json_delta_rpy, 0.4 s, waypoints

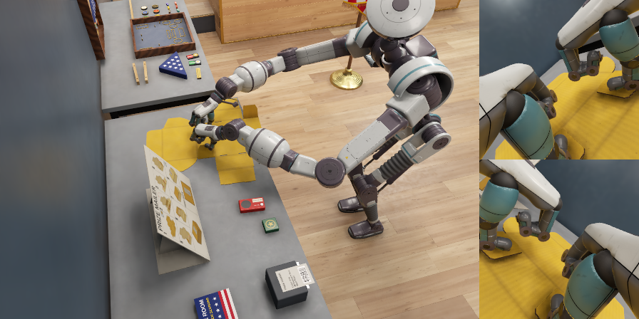R 969 -117 25, 33 18 -93, 84 40 37, 8, tips 23 25 133, 30 52 80, 8 54 93. L 972 -22 25, 33 -18 -93, -82 44 -38, 7, tips 23 -25 133, 30 -52 80, 8 -54 93. Base. Camera 967 1317 1303, -9 -68 -72, -99 16 -2

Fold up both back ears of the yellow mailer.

{"right": {"position": {"x": -6.0, "y": -32.4, "z": 55.3}, "rotation": {"roll": -1.0, "pitch": 1.4, "yaw": 9.0}, "grip": 0.05, "thumb": {"thumb_x": 0.6, "thumb_y": 1.0, "thumb_z": 0.3}, "index": {"index_x": 0.0, "index_y": -0.4, "index_z": 0.3}, "middle": {"middle_x": 0.0, "middle_y": -0.3, "middle_z": 0.2}}, "left": {"position": {"x": -5.0, "y": 32.3, "z": 55.7}, "rotation": {"roll": 1.3, "pitch": 1.7, "yaw": -8.6}, "thumb": {"thumb_x": 0.8, "thumb_y": 0.9, "thumb_z": 0.4}, "index": {"index_x": 0.0, "index_y": 0.0, "index_z": -0.1}, "middle": {"middle_x": 0.0, "middle_y": 0.0, "middle_z": -0.7}}, "base": {"forward": 0.2, "left": 0.0, "turn_left": 0.0}}
